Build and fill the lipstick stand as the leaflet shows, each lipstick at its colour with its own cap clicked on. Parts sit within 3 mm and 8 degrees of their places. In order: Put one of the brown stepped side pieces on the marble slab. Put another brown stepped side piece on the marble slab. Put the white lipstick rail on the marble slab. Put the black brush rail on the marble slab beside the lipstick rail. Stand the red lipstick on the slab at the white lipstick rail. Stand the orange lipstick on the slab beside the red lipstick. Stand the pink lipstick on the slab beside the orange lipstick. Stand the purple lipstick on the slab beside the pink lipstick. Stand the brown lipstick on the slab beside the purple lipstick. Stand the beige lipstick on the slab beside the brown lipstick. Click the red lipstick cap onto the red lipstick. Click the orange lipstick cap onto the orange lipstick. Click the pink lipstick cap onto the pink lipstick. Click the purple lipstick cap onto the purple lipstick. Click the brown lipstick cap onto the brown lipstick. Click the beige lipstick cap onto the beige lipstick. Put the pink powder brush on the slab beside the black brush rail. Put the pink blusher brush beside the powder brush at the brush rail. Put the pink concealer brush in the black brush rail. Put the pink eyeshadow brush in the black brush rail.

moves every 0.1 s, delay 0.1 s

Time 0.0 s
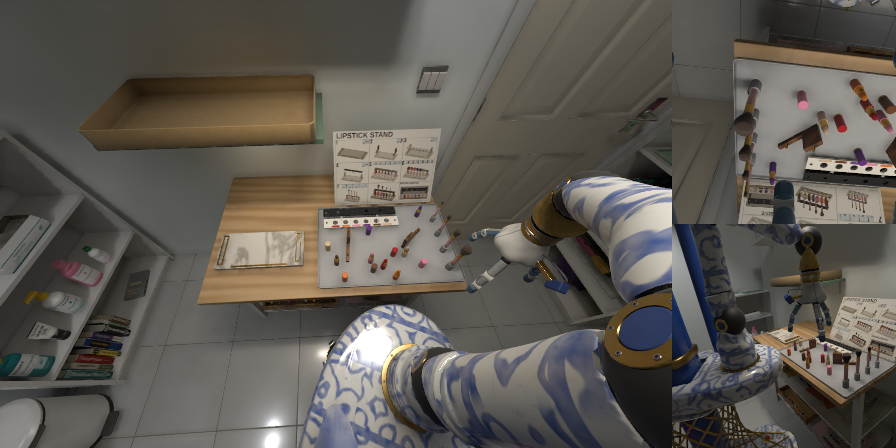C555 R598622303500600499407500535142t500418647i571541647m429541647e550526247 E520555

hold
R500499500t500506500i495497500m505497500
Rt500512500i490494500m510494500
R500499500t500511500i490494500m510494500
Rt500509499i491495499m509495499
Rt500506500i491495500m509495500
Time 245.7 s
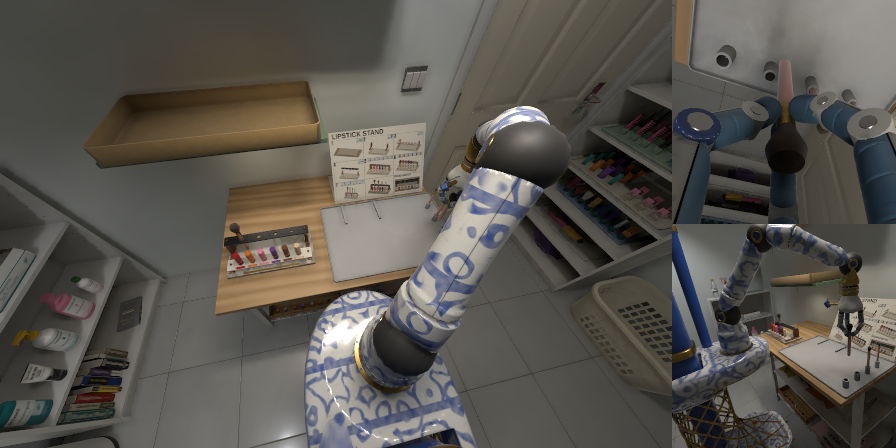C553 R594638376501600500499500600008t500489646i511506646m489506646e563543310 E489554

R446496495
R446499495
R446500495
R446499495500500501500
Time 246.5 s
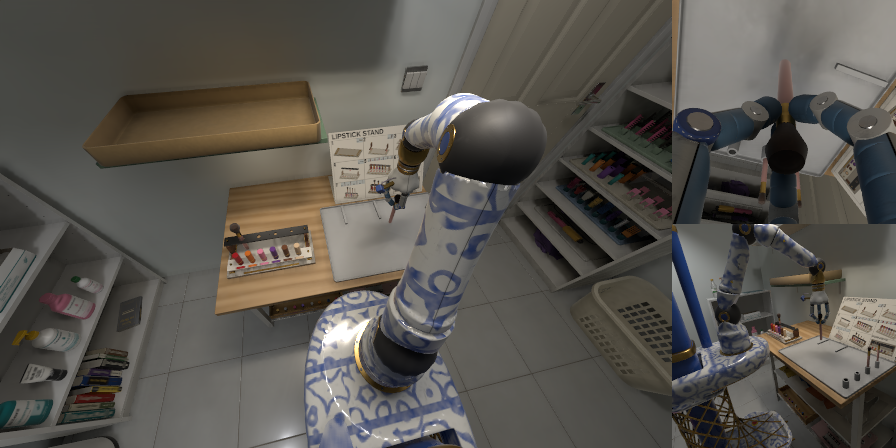C553 R550637372501600500499500600008t500489646i511506646m489506646e544534302 E489554

R446500495
R445500495
R446500495
R446500495
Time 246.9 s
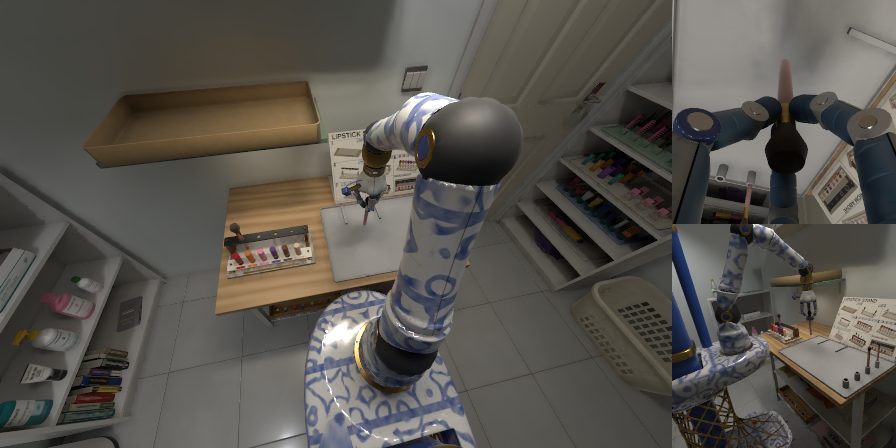C553 R527637370501600500499500600008t500489646i511506646m489506646e537533301 E489554

R446499495
R446499495
R446500495500500501500e488504508
R446500495
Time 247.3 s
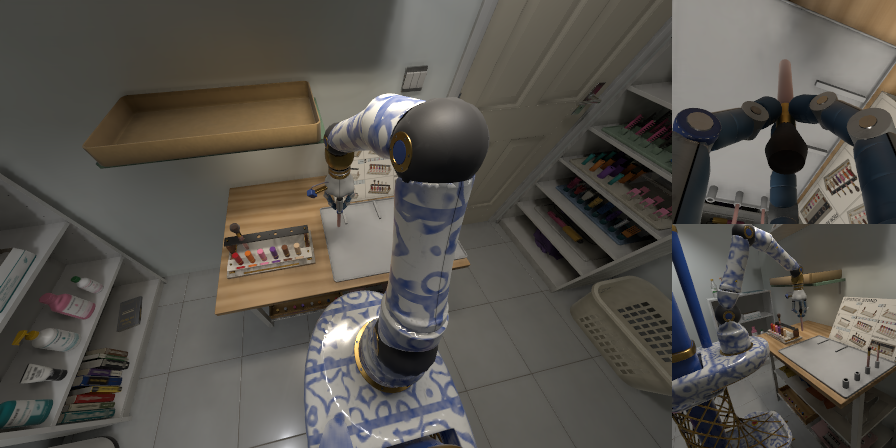C553 R503637368501600500499500600008t500489646i511506646m489506646e531534304 E489554

R446500495
R445500494
R446500494
R446499495
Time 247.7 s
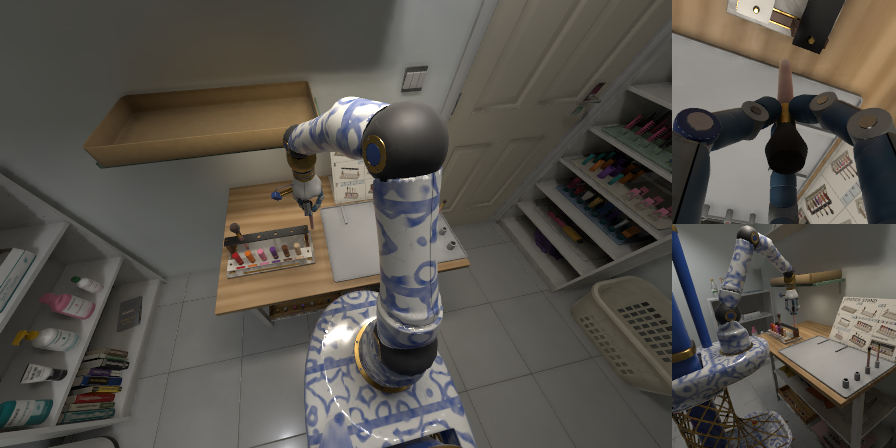C553 R480637366502600500499500600008t500489646i511506646m489506646e523538308 E489554

R446499495
R446500495
R447500495
R447500494
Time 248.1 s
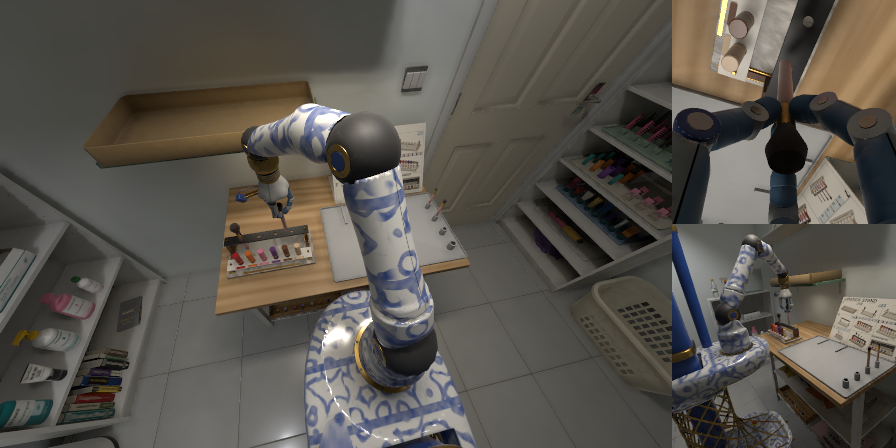C553 R456637365502600500499500600008t500489646i511506646m489506646e511544313 E489554

R450502495
R456504496
R470509497
R483513498
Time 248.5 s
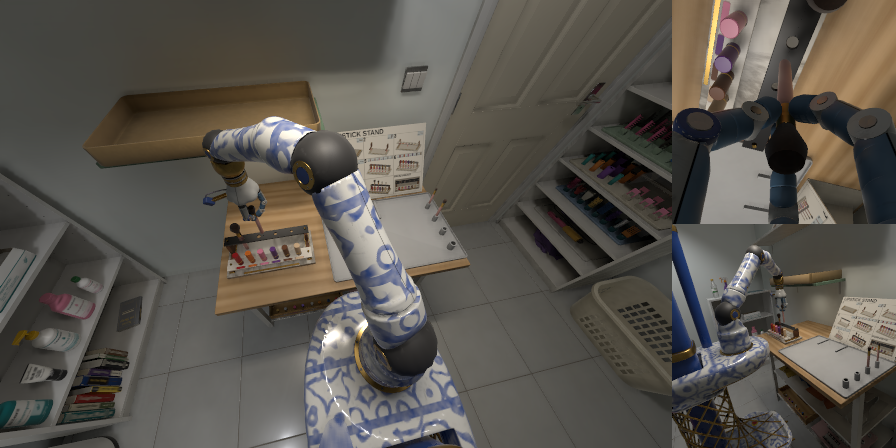C553 R438639363502600500499500600008t500489646i511506646m489506646e500552317 E489554

R493511500
R498505500
R500501500500500501500
hold
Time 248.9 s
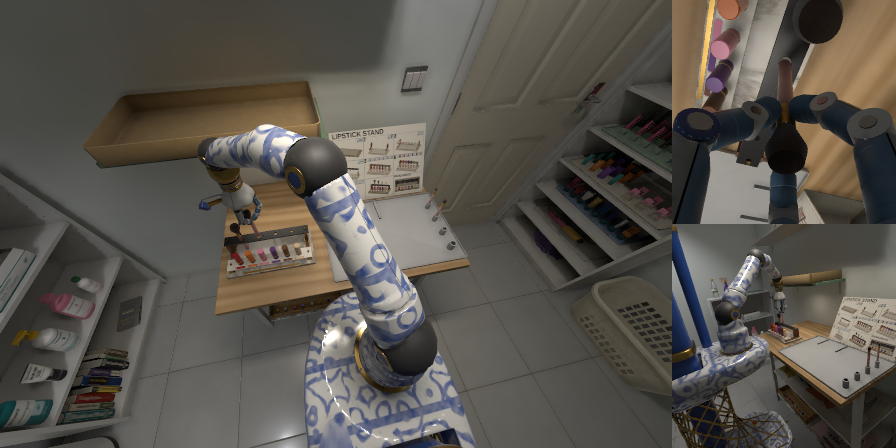C553 R436643363501600500499500600008t500489646i511506646m489506646e498554317 E489554

hold
hold
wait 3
R501501500
R501502499
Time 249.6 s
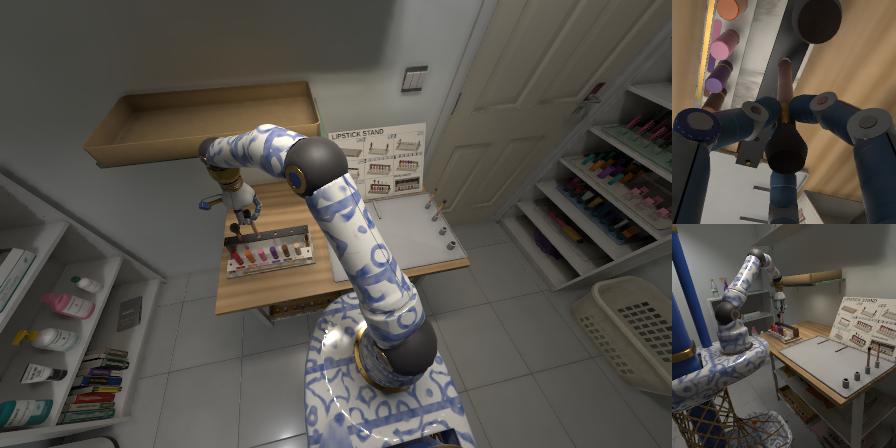C553 R436643363501600500499500600008t500489646i511506646m489506646e498554317 E489554

R501502499
R501503500
R501504500
R500504500
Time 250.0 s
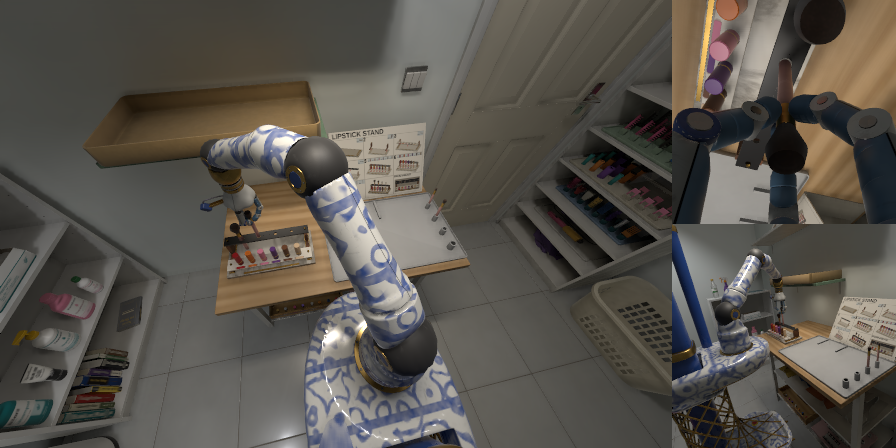C553 R436644363501600500499500600008t500489646i511506646m489506646e498554318 E489554

R500504500
R500504500
R500503500
hold
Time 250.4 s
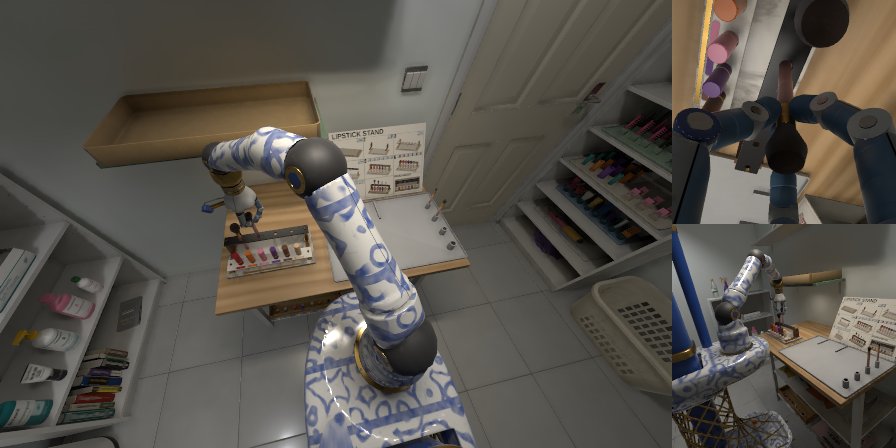C553 R436646363501600500499500600008t500489646i511506646m489506646e498555318 E489554

hold
hold
R500505500
R500511500
R501517500
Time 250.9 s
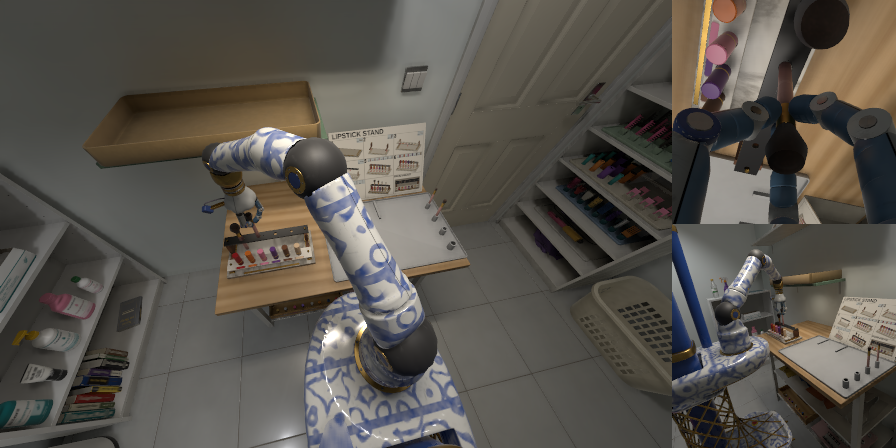C553 R436648363501600500499500600008t500489646i511506646m489506646e497555319 E489554

R501520500
R500521500e498508507
R500520500e498509507
R500515500e498506504
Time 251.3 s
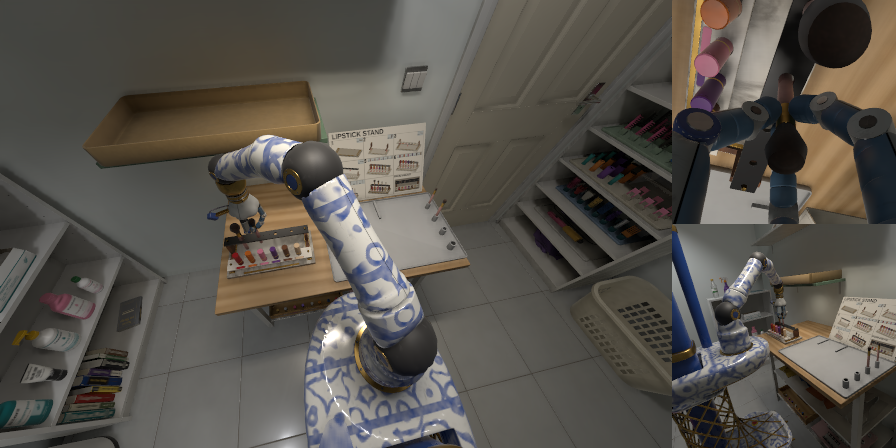C553 R436657363501600500499500600008t500489646i511506646m489506646e496559321 E489554

R500511500
R500506500
R500503500
hold
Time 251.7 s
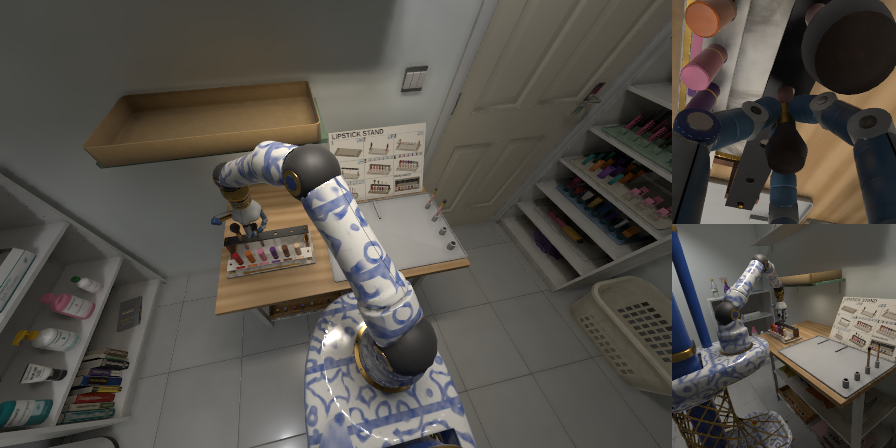C553 R436660363501600500499500600008t500489646i511506646m489506646e495560322 E489554

hold
R500501500t500504498i494497497m506497497
Rt500500501i499500500m501500500
Rt500499500i501500500m499500500
Rt500498500i501501500m499501500
Rt500498499i502501499m498501499
Rt500497500i502501500m498502500
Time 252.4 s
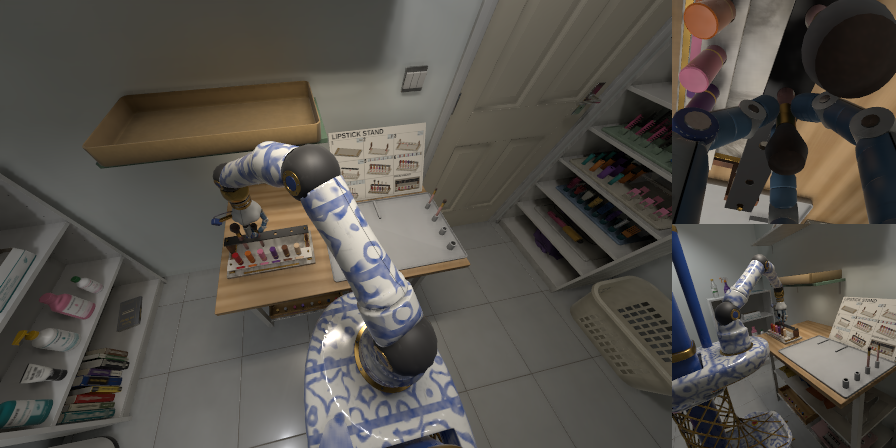C553 R436661363501600500499500600012t500487646i513507646m487507646e495560322 E489554

Rt500497500i503502500m497502500
Rt500497500i502501500
Ri501501500
Rt500498500
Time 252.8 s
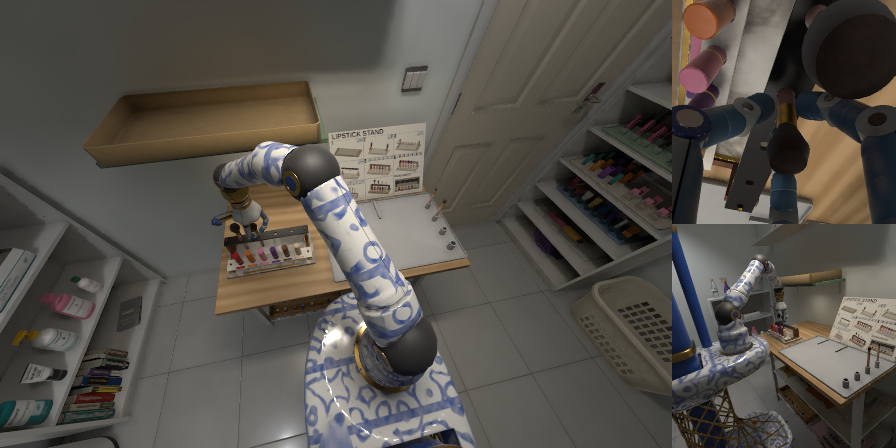C553 R436661363501600500499500600018t500483646i515509646m485508646e495560322 E489554

R501495500t500494500i504503500m495503500
R501488500t500493500i506503500m494504500
R500479500t500494500
R500470500
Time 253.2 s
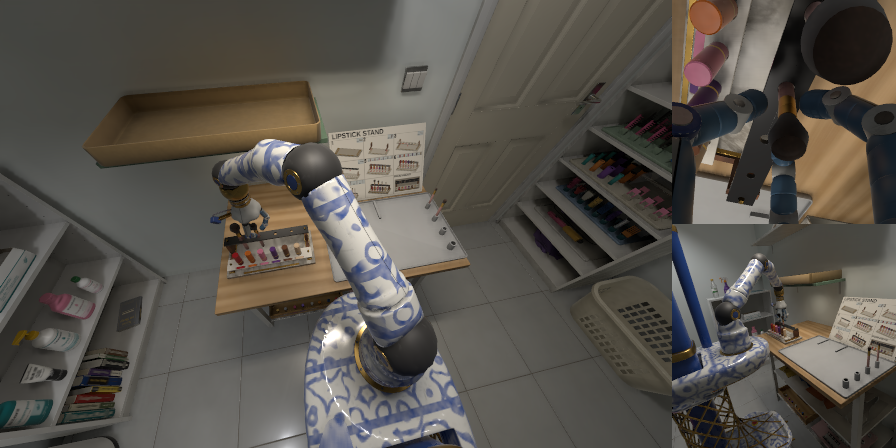C553 R436654363501600501499499600031t500476646i520511646m479512646e496558321 E489554

R508466501t500503499i497498499m503498499
R522469504t500507498i492496497m508495497
R536479507t500499500i500501500m501500500
R546490509500500499500t500502500i497499499m503498499
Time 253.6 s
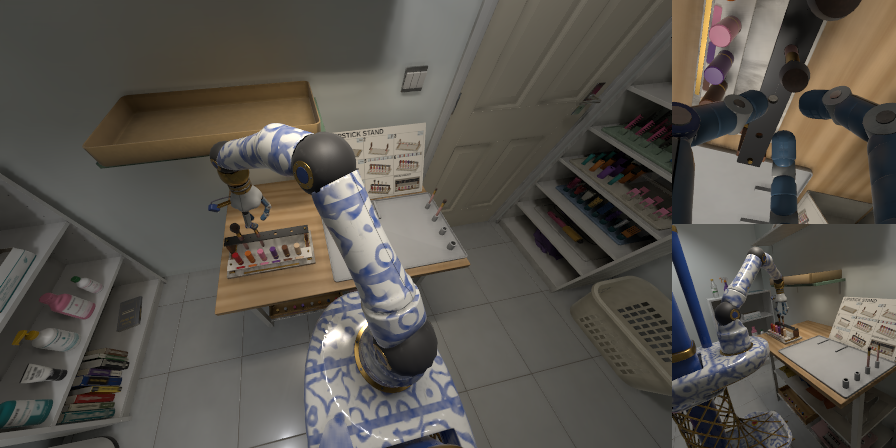C553 R445644364500600501499499600022t500480645i516509645m484509645e504550317 E489554

R550498510t500498502i503501502m498502502
R552500510t500502500i498499500m502499500
R553500510t500505498i493496498m507496498
R552500510t500499500i501501501m499501501
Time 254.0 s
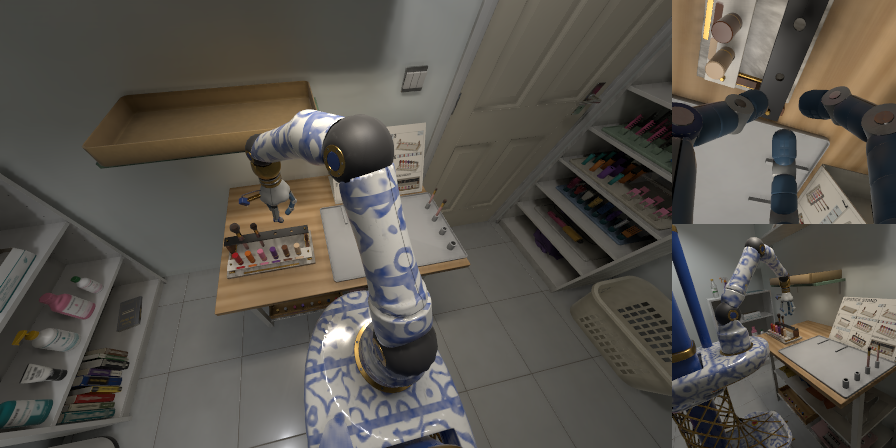C553 R467643368501600501499499600021t500481646i516509645m485509645e516543314 E489554

R551500510t500498501
R552500510m495503502
R552499510
R552500510e524495497
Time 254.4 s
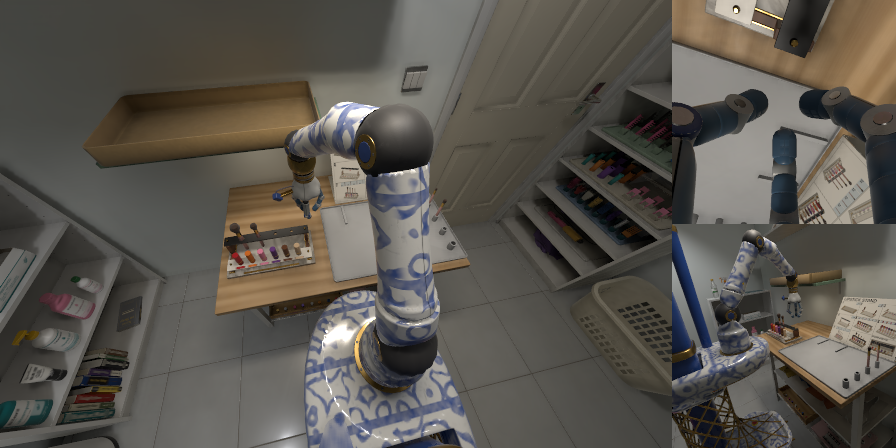C553 R489643372500600501499499600026t500479647i518511647m482511647e526539312 E489554

R552500510
R553500510
R552499510
R551500510
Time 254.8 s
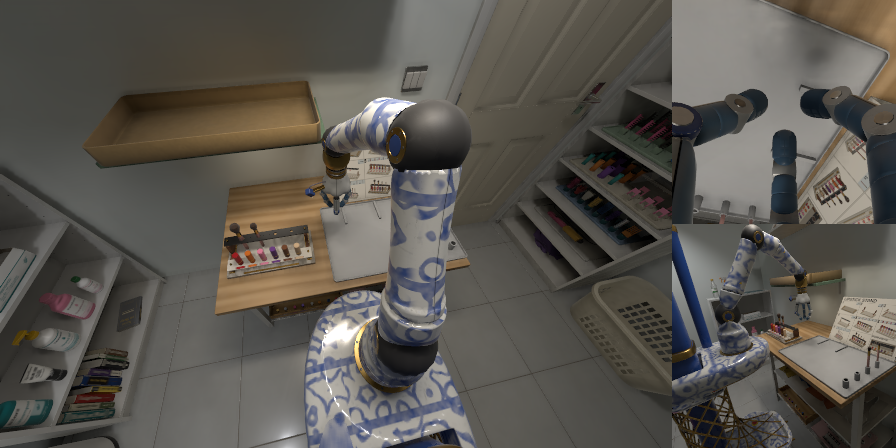C553 R512643376500600500499500600026t500479647i518511647m482511647e535538310 E489554

R552500510
R552500510
R552500510
R552500510
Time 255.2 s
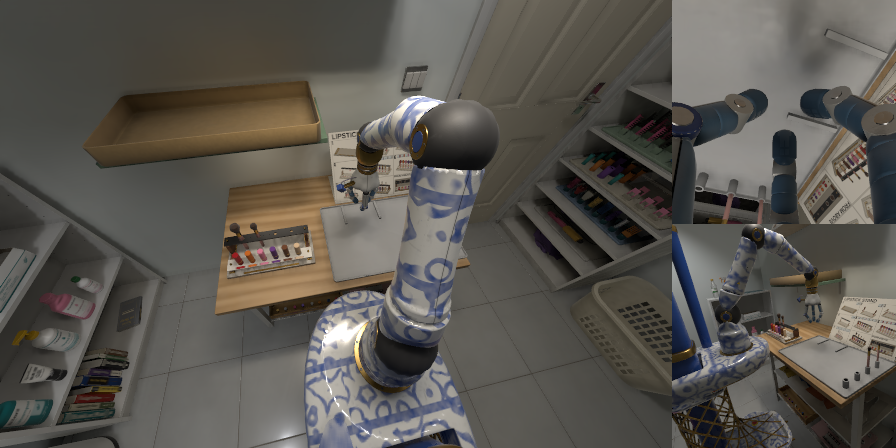C553 R535643380500600500499500600026t500479647i518511647m482511647e543539311 E489554

R552500510
R552500510
R552500510
R552499510
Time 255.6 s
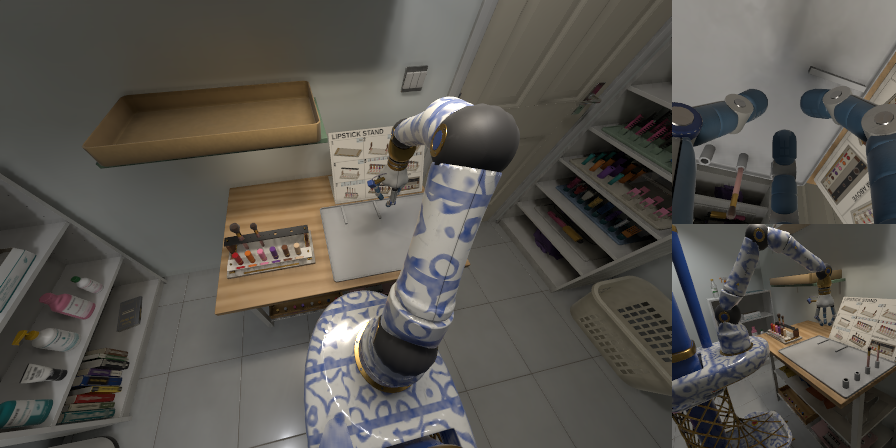C553 R557643385500600500499500600026t500479647i518511647m482511647e551541313 E489554

R552500509
R552500509
R552500510
R552500510e526516509
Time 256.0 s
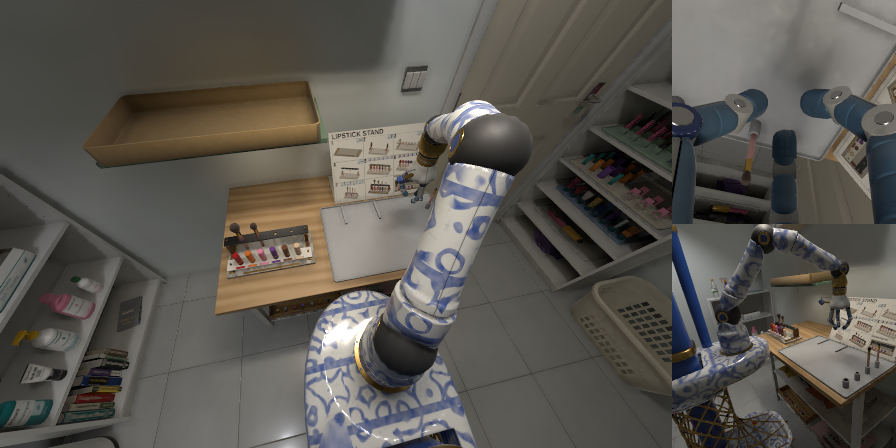C553 R580643389500600500499500600026t500479647i518511647m482511647e560547317 E489554

R552500510
R552501509
R548505509
R543511508
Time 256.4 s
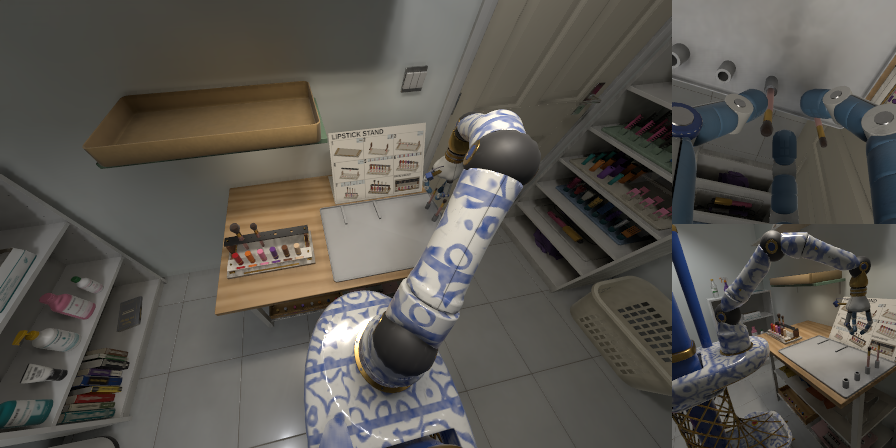C553 R604645393500600499499501600026t500479647i518511647m482511647e571556322 E489554

R533516506
R519518504
R509515502
R503509501
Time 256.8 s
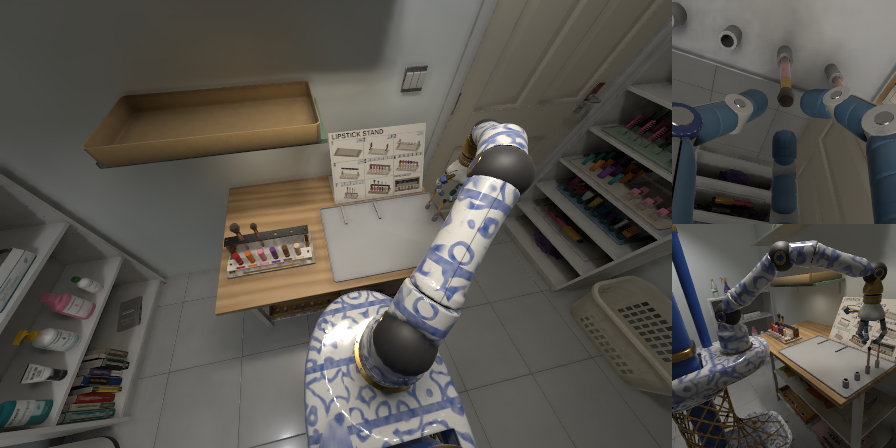C553 R612651394500600500499500600026t500479647i518511647m482511647e577564325 E489554

R500504500
hold
R500500500
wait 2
R499509501
